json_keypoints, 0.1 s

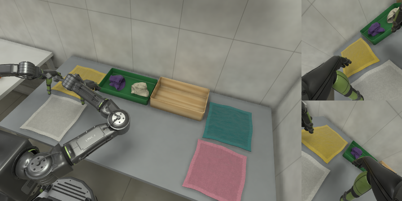R 501 -113 145, 0 1 -100, 100 -1 0, 96, tips 15 -12 123, 21 105 124, 4 106 125, -13 107 122, -28 104 102. L 506 104 143, -1 0 -100, -100 1 1, 96, tips 15 12 123, 21 -106 124, 4 -106 125, -13 -106 122, -28 -102 103. Base. Camera -137 -658 972, 64 18 -74, 31 -95 3
{"right": {"points": [501.3, -113.4, 264.5, 443.4, -111.9, 144.5, 559.4, -113.3, 144.6], "thumb": [15.0, -12.1, 122.9], "index": [21.3, 105.5, 124.3], "middle": [3.8, 106.3, 125.4], "ring": [-12.7, 107.0, 122.0], "little": [-28.0, 104.3, 102.3]}, "left": {"points": [507.7, 104.1, 263.0, 448.3, 104.4, 143.6, 564.3, 103.3, 142.3], "thumb": [15.2, 12.1, 123.0], "index": [21.1, -106.2, 123.8], "middle": [3.6, -106.3, 125.3], "ring": [-12.8, -106.2, 121.9], "little": [-27.6, -102.2, 103.4]}, "base": [0.0, 0.0, 0.000]}

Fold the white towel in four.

{"right": {"points": [502.2, -111.8, 264.2, 444.2, -110.4, 144.3, 560.2, -111.8, 144.2], "thumb": [14.9, -11.5, 123.5], "index": [21.2, 105.7, 124.7], "middle": [3.8, 106.4, 125.3], "ring": [-12.7, 107.2, 121.9], "little": [-27.8, 104.2, 102.5]}, "left": {"points": [508.5, 105.5, 262.3, 449.0, 105.9, 143.0, 565.0, 104.7, 141.6], "middle": [3.6, -106.4, 125.3], "ring": [-12.9, -106.4, 121.9], "little": [-28.2, -104.1, 102.3]}, "base": [-6.7, 44.0, -0.001]}
